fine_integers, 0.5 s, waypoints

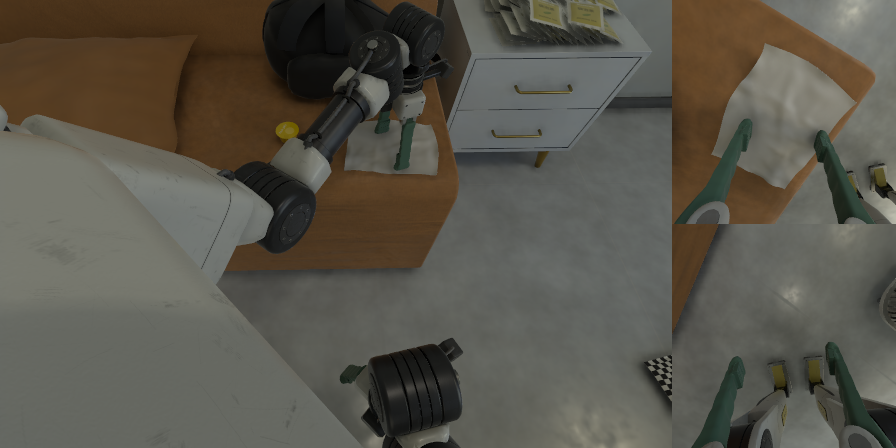R 352 19 419, -2 0 -100, 0 -100 0, 124. L 752 333 474, 0 0 -100, -47 -88 0, 97. Camera 278 47 1052, 36 35 -86, 69 -72 0
35187,1859,41903,-31378,-35,324,12400,75179,33343,47419,30468,-7566,53,9710

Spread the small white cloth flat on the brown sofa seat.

35200,1862,41933,-31376,-36,319,12400,76919,32804,51278,31175,-2347,2573,12400
